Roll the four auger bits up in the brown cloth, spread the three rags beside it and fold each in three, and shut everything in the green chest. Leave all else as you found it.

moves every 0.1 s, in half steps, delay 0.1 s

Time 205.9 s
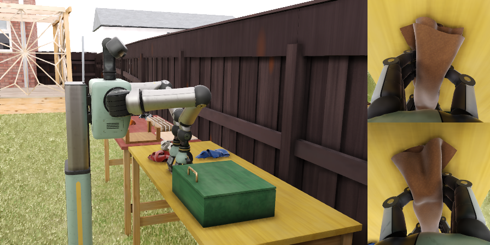C511 R507660686499600500405499468026t500474643i523516645m500518645r477517645e524544628 L498659718499600500595501531028t500526643i523481645m500480645r477480645e474548776

Rt500505500i500497500m500496500r500495500 L500500500t500495500i500505500m500505500r500504500
Rt500501500i500499500m500498500r500497500 L500502500t500497500i500504500r500503500
Rt500502500i500499500m500498500 Lt500498500i500503500m500503500r500502500
Ri500498500r500497500 Lt500499500i500502500
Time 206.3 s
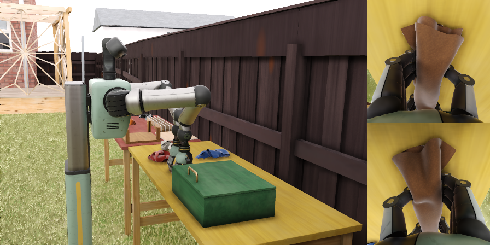C511 R507659686499600500405499468027t500472644i523515646m500517646r477517646e524544628 L498659718499600500595501531029t500527644i523482646m500481646r477481646e474548776

L500502500t500500501m500502500
Rt500502500i500499500m500499500 L500500500i500501500r500501500
R500500500t500501500r500498500 Lt500501500
hold
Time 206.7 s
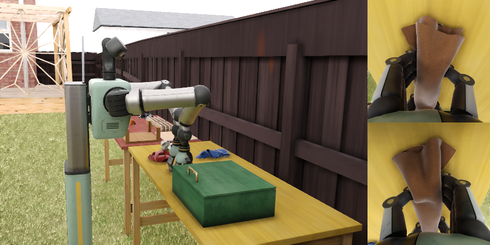C511 R507659686499600500405499468027t500472644i523515646m500517646r477517647e524544628 L498659718499600500595501531030t500528645i523482646m500481646r477481646e474548776

Rt500501500 Lr500501500
Rt500500501i500500501 Lm500501500
R498502499
Rr500499500
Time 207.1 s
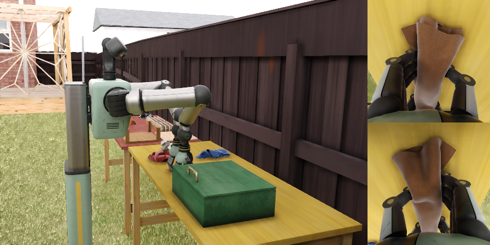C511 R507659686499600500405499468028t500471645i523515647m500517646r477516647e524544628 L498659718499600500595501531031t500530645i523482646m500481646r477481646e474548776

R498500499t500501500 L498502499
Rr500499500
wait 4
Rt500505499i500498499m500498500r500497499 L498500501t500496500i500502500m500502500r500502500
Rt500510497i500496498m500495499r500495498 Lt500491498i500505499m500505499r500505499
Rt500515495i500493497m500493498r500492497 Lt500485496i500507498m500508498r500508498
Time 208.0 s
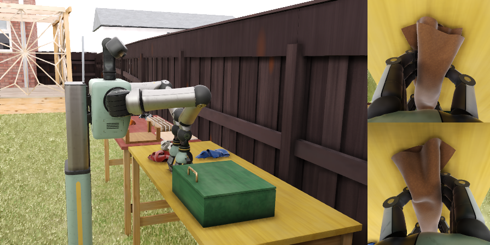C511 R507659686499600500405499468027t500471645i523514646m500516646r477516646e524544628 L498659718499600499595501531030t500529645i523483646m500482646r477482646e474548776

Rt500516495m500492497r500491497 Lt500485496i500507498
Rm500493498 Lt500485496m500508498r500507498
Li500507498r500507498
R500502500i500494498 L500502500i500508498m500508498
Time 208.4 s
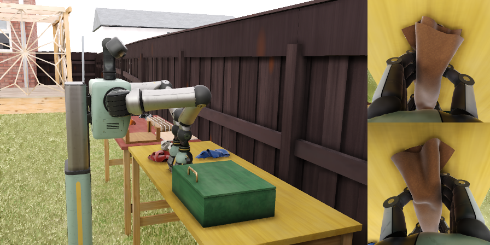C511 R507659686499600500405499468025t500473644i523513646m500516646r477515646e524544628 L498659718499600499595501531027t500527644i523484646m500483646r477483646e474548776

Lt500486496
hold
R498500499 L498500499
hold
Rm500492498 Lr500508498
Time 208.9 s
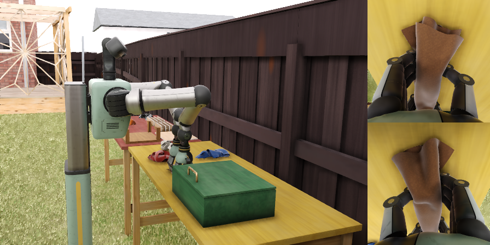C511 R507659686499600500405499468025t500473644i523512645m500516646r477515646e524544628 L498659718499600500595501532027t500527644i523485646m500483646r477483646e474548776

hold
hold
hold
Rm500492497 Lt500485496m500508498
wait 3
R500500500
hold
L500500500
R500498500 L500498500
R500496500 L498496499
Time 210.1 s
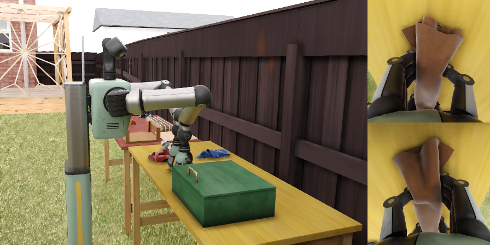C511 R507659686499600500405499468025t500473644i523512645m500516646r477515646e524544628 L498659718499600499595501531027t500527645i523485647m500483647r477483646e474548776

R498494501498500501500 L498494499i500508497m500509497
R498492501t500511497i500497499m500494498r500493498 L498492499
Rt500505499i500499500m500497499r500496499
R498494499501502502500t500503500i500500501m500498500r500497500 L499492498500498500500
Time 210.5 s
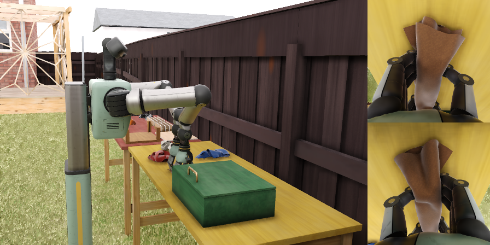C511 R507658686499600499405499468020t500476644i523511645m500514646r477514646e523543628 L498658718499600500595501531027t500527645i523485646m500483647r477484646e474547776

R498494499 L499492498
R498492499i500499500 L499490498
R498490501t500505499i500498499m500497499r500495499 L498488501t500485495
R498488501t500506499i500497499m500496499 L498486501
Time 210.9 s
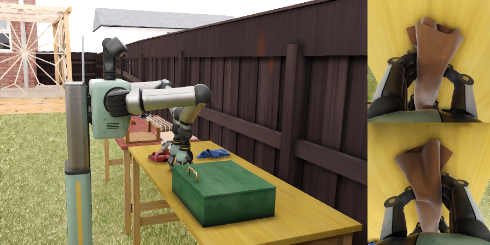C511 R507657686498600499405498469021t500475644i523512646m500514646r477514647e523543627 L498657718499600499595501532025t500527645i523486646m500484646r477484646e474546776

R498488501t500507498i500497499r500495498 L498486499
R498488499t500507498i500496499m500496499r500495498 L498486499
R498486499 L498486499
R498486501t500503500i500498500r500497500 L498484501r500508497
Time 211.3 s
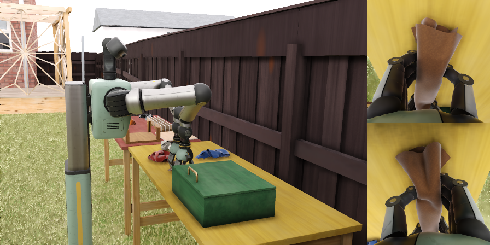C511 R507655686498600499405498469013t500479644i523510645m500511646r477510645e523541627 L498655718499600500595501532025t500526644i523486646m500484646r477484646e474545776

R498486501t500504499i500497500m500497500r500497500 L498484501
R498488499t500506498i500496499m500497499r500496499 L498486501
R498488499t500509497i500495498m500495498r500495498 L498488499
R498488499t500510497i500494498m500494498r500495498 L498488499
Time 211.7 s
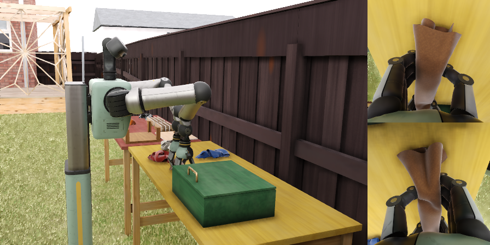C511 R507652686498600499405498469012t500480644i523509646m500510646r477508645e523540626 L498652718499600499595501532025t500526644i523487646m500484646r477484646e473543777

R498488501t500512496i500493497r500495498 L498488499
Rm500494498 L498490499
Rt500512496m500493498r500495499
Ri500493498
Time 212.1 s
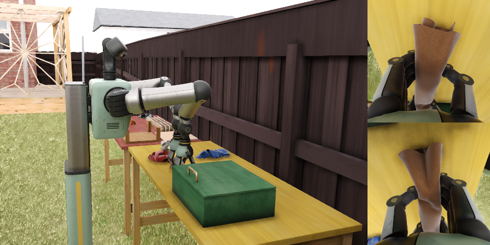C511 R507651686498600499405498469011t500480644i523509646m500509646r477506645e523539626 L498651718499600500595501532025t500526644i523487646m500484646r477484646e473542777

R498496499
Rt500512496i500492498r500495498
Rm500493497
Rt500513496r500495498
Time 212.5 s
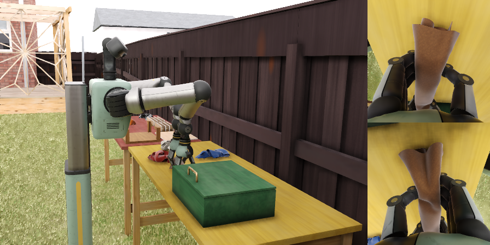C511 R507651686498600499405498469010t500481644i523509646m500509646r477506646e523539626 L498651718499600500595501532025t500526644i523487646m500484646r477484646e473542777

R498498501500498500500t500511496i500493497m500494498r500495498
Rt500506498i500496499
Rt500504499i500498500m500496500r500498500
Rt500501500i500500501m500497500r500500501
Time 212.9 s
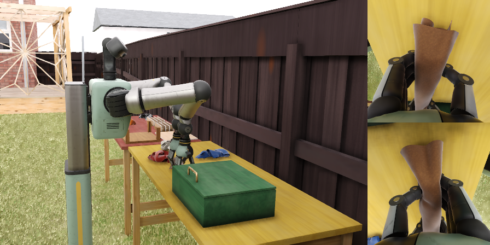C511 R507651686498600499405498468001t500487642i523502644m500505645r477502644e523539626 L498651718499600499595501532024t500526644i523487646m500484646r477484646e473542777

Rt500500501m500498500
Rt500500501i500501501r500500501
Rt500499501m500499500
hold
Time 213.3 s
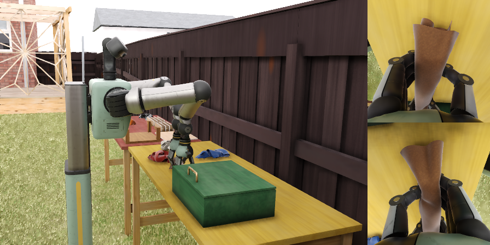C511 R507651686498600499405498468002t500485644i523503646m500505646r477503646e523539626 L498651718499600499595501532024t500526644i523488646m500484646r477484646e473542777

hold
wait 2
Rt500500499
Rt500499500
Rr500500501
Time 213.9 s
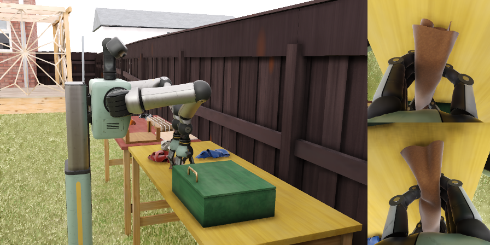C511 R507651686498600499405498468003t500483645i523503646m500505646r477503646e523539626 L498651718499600499595501532024t500526644i523488645m500484646r477484646e473542777

hold
Rt500501500
hold
hold
hold
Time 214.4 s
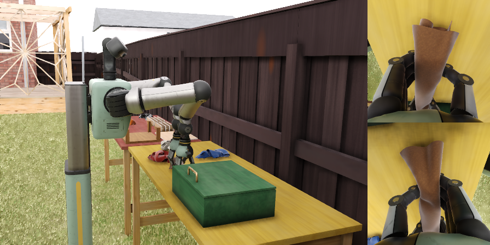C511 R507651686498600499405498468005t500482645i523504646m500504646r477504647e523539626 L498651718499600499595501532024t500526644i523488645m500484646r477484646e473542777

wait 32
R500496500 L500496500
R509490502 L509488504
R518482506501500498500 L519480508
R525478508 L523476508
